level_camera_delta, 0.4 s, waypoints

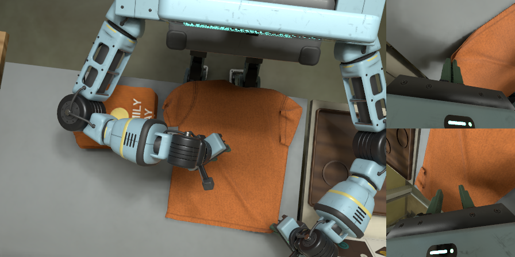R 80 1066 53, 47 88 2, -75 41 -51, 39. L 252 1164 -170, -31 95 9, -58 -26 77, 2. Base. Camera 2002, 0 99 11, 100 0 0

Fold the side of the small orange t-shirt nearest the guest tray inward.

R557507550513525503500 L498500499504473492498 B500500500
